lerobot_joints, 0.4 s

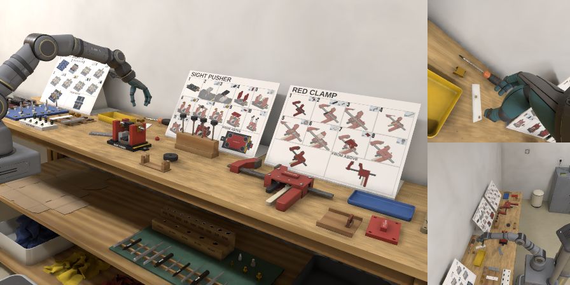R joints 4 39 1 65 -25 45 27, 653 -84 106, -6 -14 -99, 94 -35 0, 41, tips 13 13 104, 20 66 105, 6 66 105. Torso joints 494. Base. Camera -484 -1229 422, 80 53 -28, 56 -82 7
{"j1.pos": 4.1, "j2.pos": 39.2, "j3.pos": 0.6, "j4.pos": 64.8, "j5.pos": -24.8, "j6.pos": 44.6, "j7.pos": 27.0, "grip.pos": 51, "thumb_x.pos": 12.9, "thumb_y.pos": 12.6, "thumb_z.pos": 104.5, "index_x.pos": 20.2, "index_y.pos": 66.1, "index_z.pos": 105.1, "middle_x.pos": 5.8, "middle_y.pos": 65.7, "middle_z.pos": 105.4, "t1.pos": 494.0, "forward.pos": 0.0, "left.pos": 0.0, "turn_left.pos": 0.0}

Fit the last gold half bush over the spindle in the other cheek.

{"j1.pos": 4.1, "j2.pos": 54.3, "j3.pos": 8.6, "j4.pos": 46.1, "j5.pos": -23.6, "j6.pos": 44.4, "j7.pos": 8.5, "grip.pos": 51, "thumb_x.pos": 13.1, "thumb_y.pos": 12.3, "thumb_z.pos": 104.5, "index_x.pos": 20.2, "index_y.pos": 66.3, "index_z.pos": 105.1, "middle_x.pos": 5.8, "middle_y.pos": 65.8, "middle_z.pos": 105.4, "t1.pos": 494.0, "forward.pos": 0.0, "left.pos": 0.0, "turn_left.pos": 0.0}
